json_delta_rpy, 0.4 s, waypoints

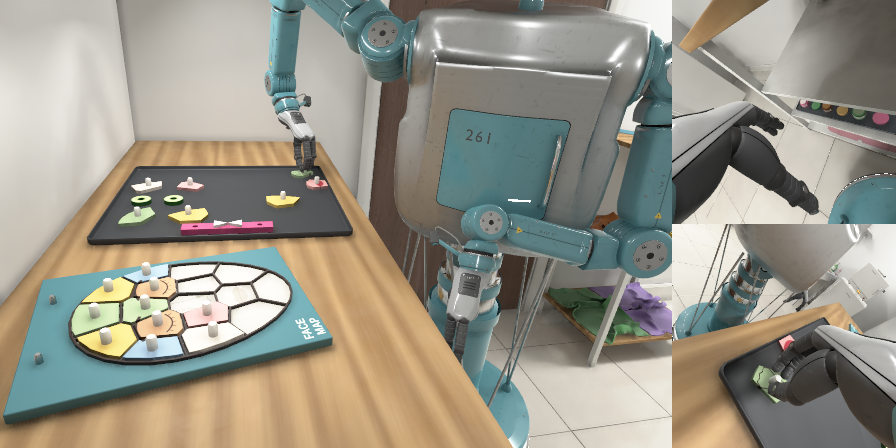R -68 -467 833, 1 0 -100, 64 77 0, 14, tips 15 33 125, 24 62 125, 6 62 125. L 267 -21 654, -14 0 -99, -99 0 14, 96, tips 15 12 123, 21 -106 124, 4 -106 125. Base. Camera 975 -53 1181, -87 -26 -42, -31 95 6

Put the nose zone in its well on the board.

{"right": {"position": {"x": 0.0, "y": 0.3, "z": -7.4}, "rotation": {"roll": -0.1, "pitch": 0.1, "yaw": 0.0}, "grip": 0.00, "thumb": {"thumb_x": 0.5, "thumb_y": 3.4, "thumb_z": -0.4}, "index": {"index_x": -0.1, "index_y": -5.3, "index_z": 0.1}, "middle": {"middle_x": -1.0, "middle_y": -3.2, "middle_z": 0.1}}, "left": {"position": {"x": 0.1, "y": 0.1, "z": 0.0}}}
